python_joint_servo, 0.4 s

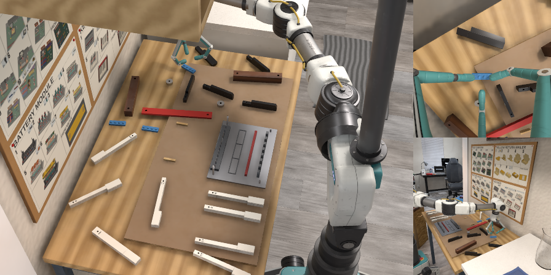R joints 100 78 -98 53 -88 88 43, 494 -702 41, -1 -1 -100, -38 93 0, 36, tips 0 -24 168, 21 12 168, -21 12 168. Torso joints 279. Base. Camera 367 888 1513, 3 -64 -77, -100 -3 -1
arm.servo_j([1.750, 1.364, -1.709, 0.928, -1.544, 1.537, 0.747])
arm.gripper.move(0.036)
arm.move_thumb(0.000, -0.024, 0.168)
arm.move_index(0.021, 0.012, 0.168)
arm.move_middle(-0.021, 0.012, 0.168)
torso.move(0.279)
base.move(0.000, 0.000, 0.000)

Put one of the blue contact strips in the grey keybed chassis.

arm.servo_j([1.682, 1.360, -1.717, 0.919, -1.498, 1.468, 0.740])
arm.gripper.move(0.035)
